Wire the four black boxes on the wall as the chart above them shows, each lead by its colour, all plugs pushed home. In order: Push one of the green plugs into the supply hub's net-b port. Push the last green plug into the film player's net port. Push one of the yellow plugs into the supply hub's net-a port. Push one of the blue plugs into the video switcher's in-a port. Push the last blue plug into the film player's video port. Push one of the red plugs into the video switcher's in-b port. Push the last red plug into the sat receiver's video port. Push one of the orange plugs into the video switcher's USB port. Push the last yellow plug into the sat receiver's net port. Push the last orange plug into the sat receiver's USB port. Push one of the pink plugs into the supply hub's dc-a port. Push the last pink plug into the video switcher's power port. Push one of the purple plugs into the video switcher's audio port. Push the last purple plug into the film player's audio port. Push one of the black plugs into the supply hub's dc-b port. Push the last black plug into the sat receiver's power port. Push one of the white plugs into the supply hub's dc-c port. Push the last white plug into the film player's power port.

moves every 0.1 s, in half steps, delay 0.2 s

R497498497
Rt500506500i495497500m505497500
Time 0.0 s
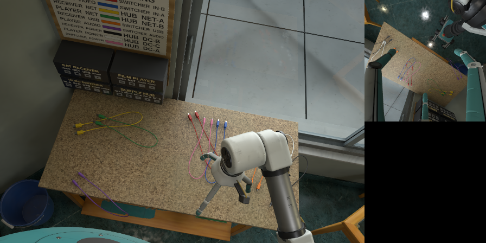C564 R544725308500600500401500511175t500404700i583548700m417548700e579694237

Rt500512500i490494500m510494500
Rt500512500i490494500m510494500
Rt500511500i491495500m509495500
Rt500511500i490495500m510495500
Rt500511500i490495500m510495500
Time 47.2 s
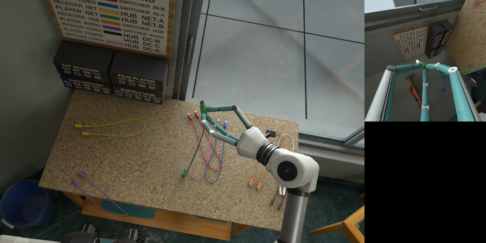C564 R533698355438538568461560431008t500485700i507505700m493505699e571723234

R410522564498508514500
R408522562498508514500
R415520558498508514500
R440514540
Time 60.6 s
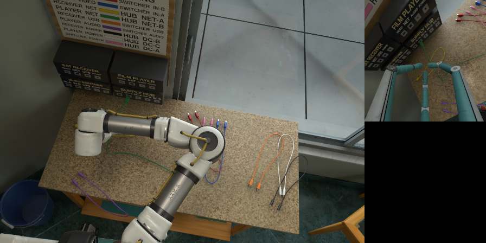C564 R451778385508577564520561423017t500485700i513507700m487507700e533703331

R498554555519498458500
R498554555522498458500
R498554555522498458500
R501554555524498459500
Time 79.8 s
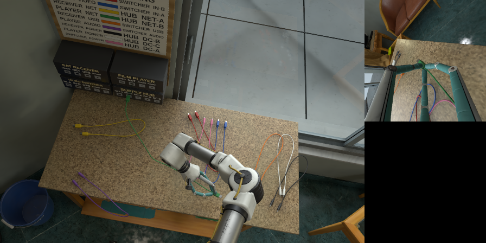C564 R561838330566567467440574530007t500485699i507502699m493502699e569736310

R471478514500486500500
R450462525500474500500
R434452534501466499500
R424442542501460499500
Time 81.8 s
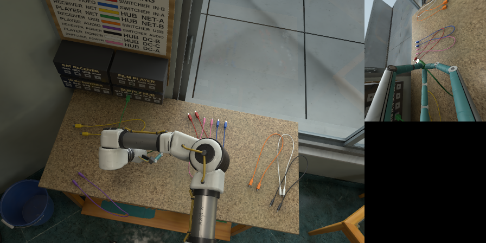C564 R502797370559567546448575459007t500485699i507502699m493502699e536705322

R422462548501454501500
R423462549501454501500
R425462550503454500500
R425462550501454499500e494472495
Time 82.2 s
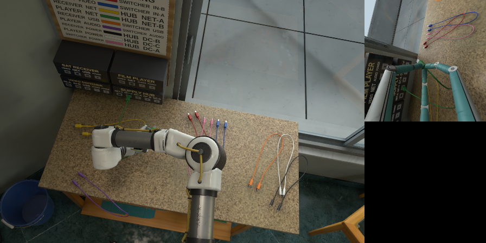C564 R487791380544567560461575446007t500485699i507502699m493502699e532700322

R425462550500456500500
R429464552500458500500
R436466555500460500500
R456474563501470501500
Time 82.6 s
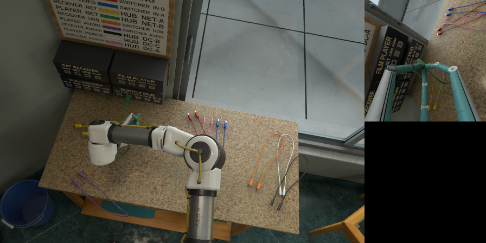C564 R473784390526566570477575438007t500485699i507502699m493502699e531695321

R476482570501480501500
R492490574501488501500
R502494572
R506496562
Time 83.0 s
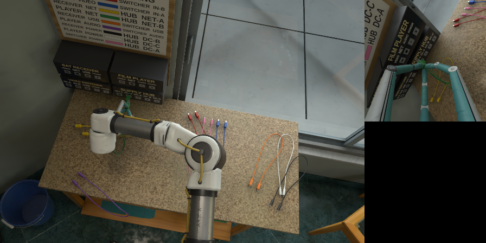C564 R465781401514566574488575435007t500485699i507502699m493502699e531695321

R505498545
R503498524
hold
hold
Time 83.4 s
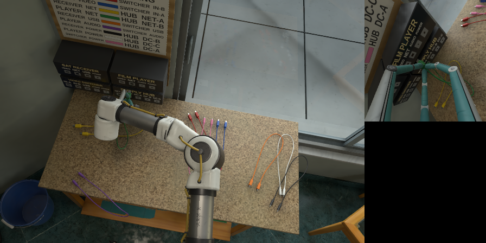C564 R466780412513566574489575435007t500485699i507502699m493502699e531698322

hold
R499498499
hold
hold
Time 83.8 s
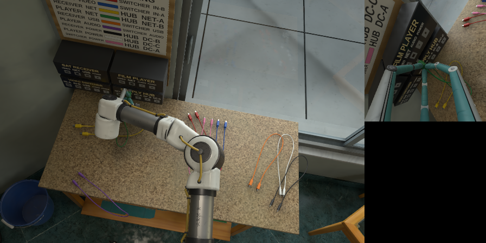C564 R466780413512566574489575435007t500485699i507502699m493502699e531698322

hold
hold
hold
hold
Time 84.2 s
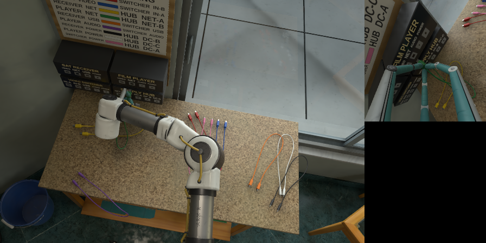C564 R466780413512566574489575435007t500485699i507502699m493502699e531699322

hold
hold
hold
hold
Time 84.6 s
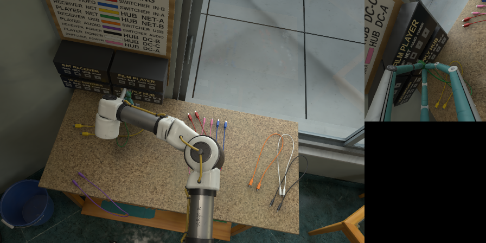C564 R466780413512566574489575435007t500485699i507502699m493502699e531699322

hold
hold
hold
hold
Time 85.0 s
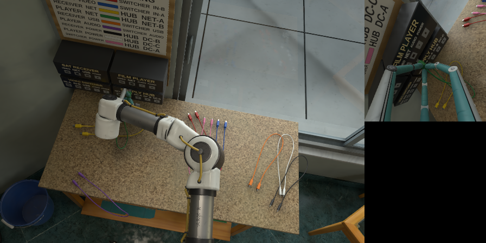C564 R466780413512566574489575435007t500485699i507502699m493502699e531699322

hold
hold
R499496501499500499500
R499496507497500500500
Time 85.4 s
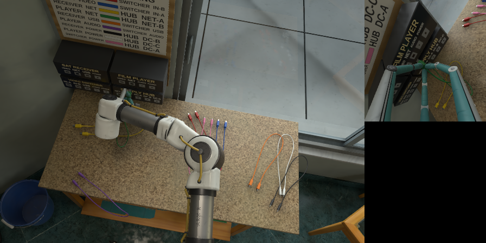C564 R466780413512566574489575435007t500485699i507502699m493502699e531699322

R501494514497502500500
R502494518496502502500e493502502
R502492521
R501492523496500502500
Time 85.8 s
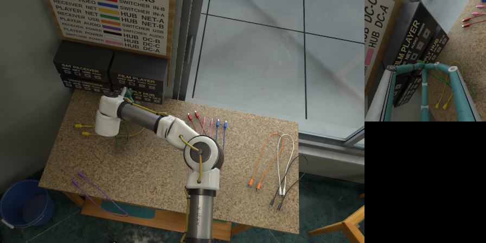C564 R466780415513567573489574434007t500485699i507502699m493502699e531699322

R501494520494500500500
R501498517
R499500513
R498502509
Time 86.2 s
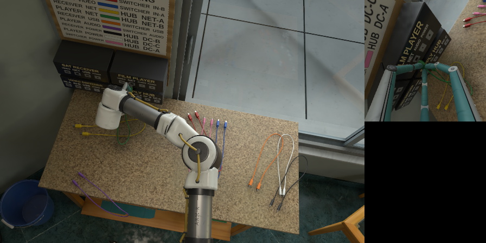C564 R467779419513569571488572432007t500485699i507502699m493502699e530699322

R496502504
R496502504
R497500506
R497498506
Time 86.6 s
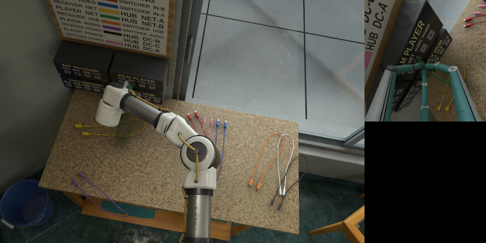C564 R467780420513570571488572431007t500485699i507502699m493502699e529700322

R499498504
R499496504
hold
hold
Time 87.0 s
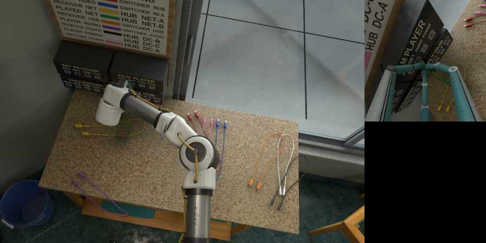C564 R467780421513570570488572431008t500485699i507503699m493503699e528701323

hold
R499498501
hold
hold
R499498501504500498500
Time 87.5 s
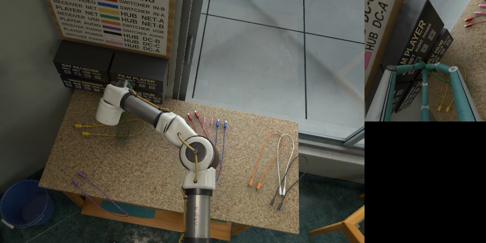C564 R467780421513570570488572431008t500485699i508503699m493503699e528701323

R499498499510500498500
R499500499520500496500
R499500499528502496500
R500502497536502493500
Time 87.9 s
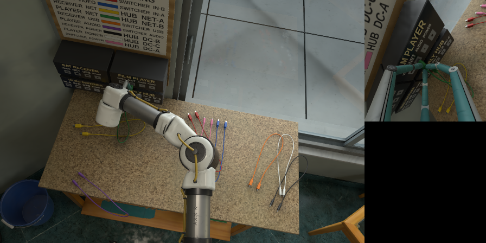C564 R467780421513567573488574434008t500485699i508504699m493504699e528701323

R498502496541500491500
R499504499542500490500
R500504500542500492500
R499504499536500493500e466520504
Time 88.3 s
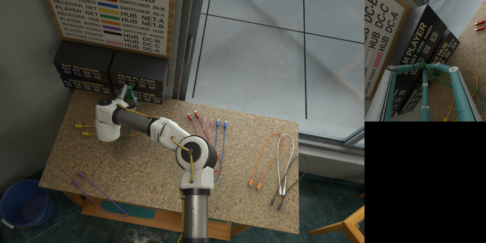C564 R467780421515550585491586450009t500485699i508505699m493504699e526701323

R499500499529500494500
R499496501520502496500
R500496503513502498500
R500496503
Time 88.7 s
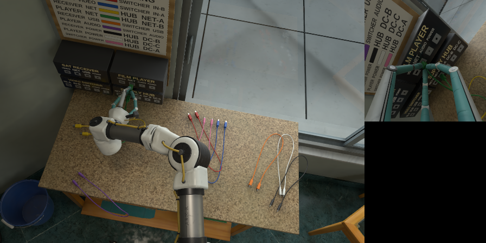C564 R467780421517532593495595469009t500485699i508505699m493504699e521703323

R500496503503500500500
hold
hold
hold
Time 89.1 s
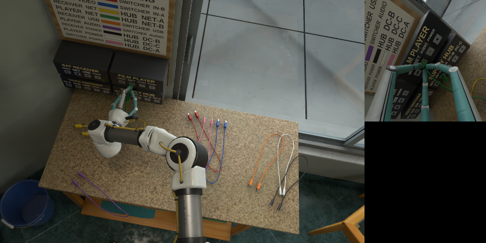C564 R467780421517529594495596472008t500485699i508504699m493504699e520704323

R500496506
R502496510
R502494513
R504494517
R504494520
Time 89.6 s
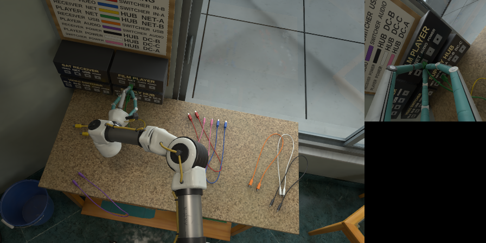C564 R467780422517529594494596472009t500485699i508504699m493504699e520704323

R505494521
R505496521
R505496521
hold
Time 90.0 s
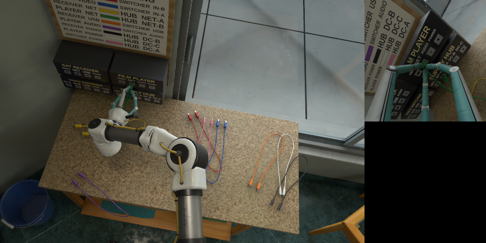C564 R467779422517529594495596471009t500485699i508505699m493504699e520704323

hold
R503494514
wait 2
R503494511501500499500i505502501m492503501
R503494508i506503501m491504501
R502496504i507502501m490504501
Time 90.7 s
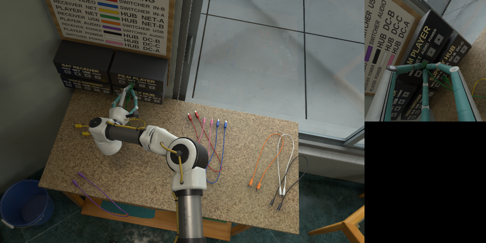C564 R467779423517529594495596471009t500485699i509505699m494505698e520705323

R498498493i505501501m496502501
R495492476i501500500m501499500
R491484465i498499500
R489476452m502499500
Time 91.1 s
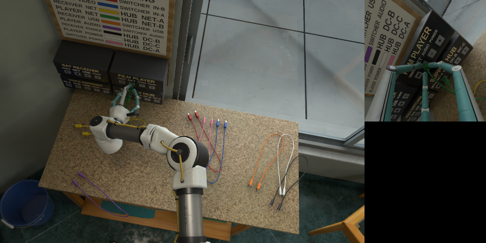C564 R468779424517529594495596471021t500485699i515508700m484509699e520704323

R487468440e503466494
R485458424m501500500e502456491
R482452413e501454490
R482452410e502454489
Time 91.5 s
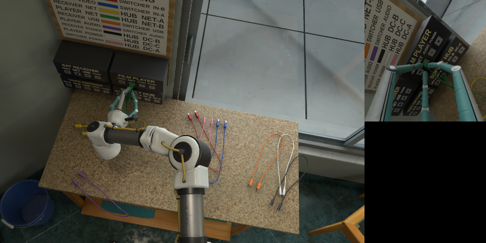C564 R467776417517529594495596472018t500485699i513507700m486508700e521700323

R483454417
R485462433
R488470448
R492482471
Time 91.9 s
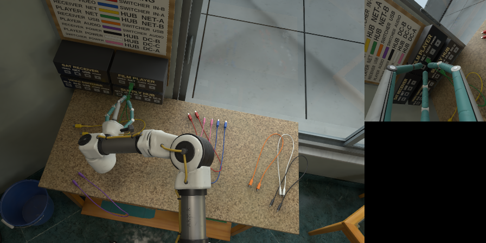C564 R464768402517529594495596472017t500485699i513507700m487508700e522692321

R494492486
hold
R497498497
hold
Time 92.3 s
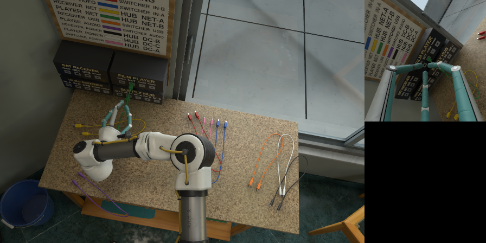C564 R463764396517529594495596472017t500485699i513507700m487508700e522689320

hold
B503506500
B508518500
B514532500
B518543500
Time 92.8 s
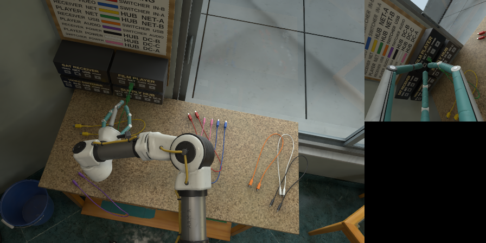C564 R463764396517529594495596472017t500485699i513507700m487508700e521689320

B522552500
B524556500
B524556500
B523552500
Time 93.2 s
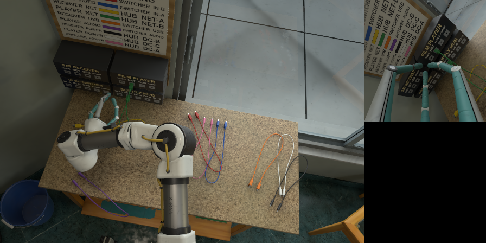C564 R446764405517529594495596472017t500485699i513507700m487508700e502689330

B521546500
B517537500
B511526500
B506514500
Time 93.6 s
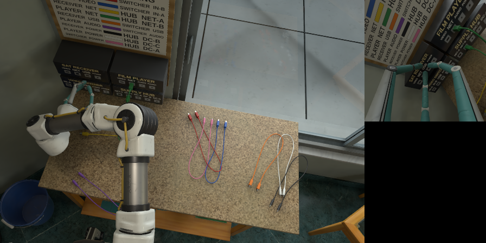C564 R423765418517529594496596471017t500485699i513507700m487508700e482689342

hold
hold
hold
hold
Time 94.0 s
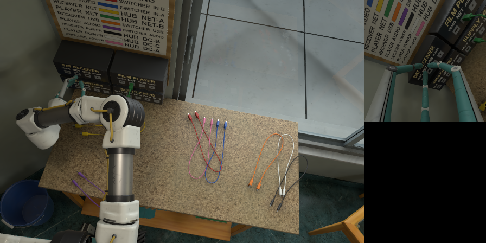C564 R416764422517529594495596472017t500485699i513507700m487508700e477688346

hold
hold
hold
hold
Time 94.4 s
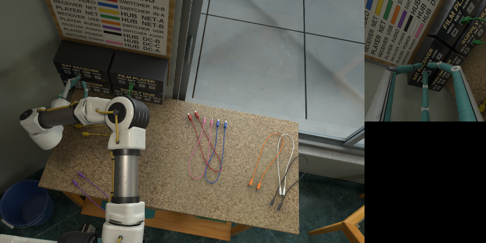C564 R418764422517529594495596472017t500485699i513507700m487508700e476689346

hold
hold
R500504494496496499500
R501510493491490498500
R505518488484480494500
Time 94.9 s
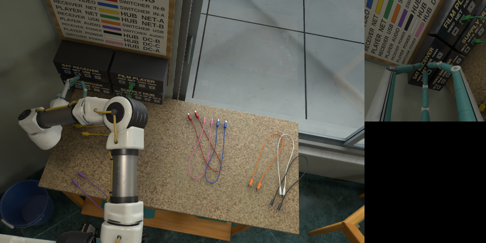C564 R417764422517529594495596472017t500485699i513507700m487508700e476689346

R506524484480474492500
R509528481476470491500
R509532478473468491500
R509534478471466490500e568480481
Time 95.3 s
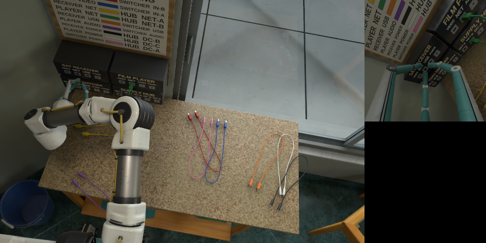C564 R418768420509536593501593464017t500485699i513507700m487508700e482687345

R509534481471464490500e564480480
R508534483470464489500
R506534481470466489500
R506536481471466490500
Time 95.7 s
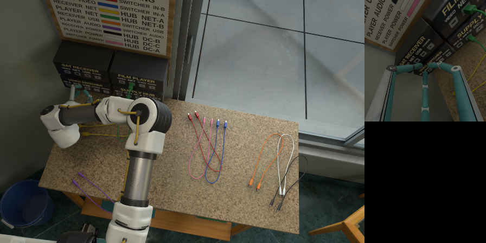C564 R419775416494550586515586451017t500485699i513507700m487508699e493684342

R505534483470466492500
R508536483470466492500
R506534484470466492500e528494487
R506534484471466490500e536514493
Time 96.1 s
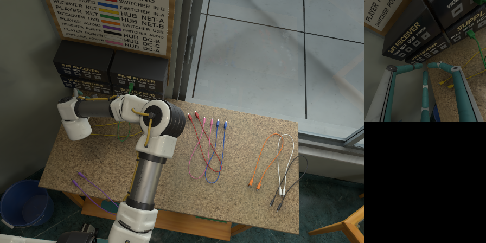C564 R420783413481566573532574441017t500485699i513507700m487508699e502681339

R504532487471464490500e545536498
R505534486471464490500e554562503
R504536487471464493500
R504540484474464493500
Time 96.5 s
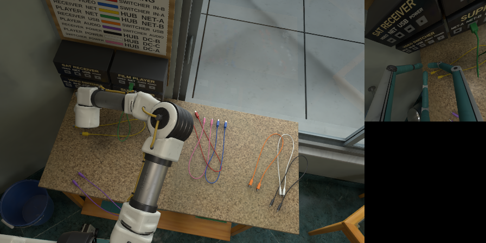C564 R421790409473579555549561438017t500485699i513507700m487508699e507682338

R504542484477464495500
R506550481486464501500
R508558480493464507500
R510568477502462515500
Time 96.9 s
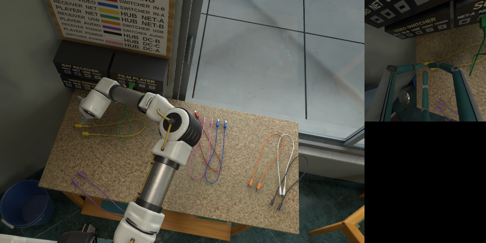C564 R422798406467588535565548441017t500485699i513507700m487508699e514695339

R510574477508462521500
R512578478513464525500
R512580478513464525500
R510580480513464525500
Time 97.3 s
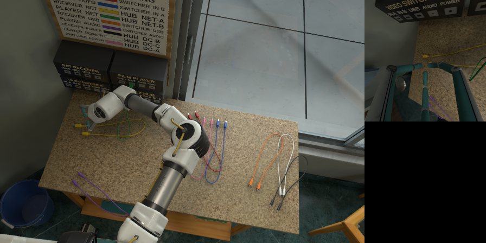C564 R423809401455585525573552456017t500485699i513507700m487508699e524713338

R510580480513466525500
R509580484512472522500
R508576488511478518500
R502562491506486511500
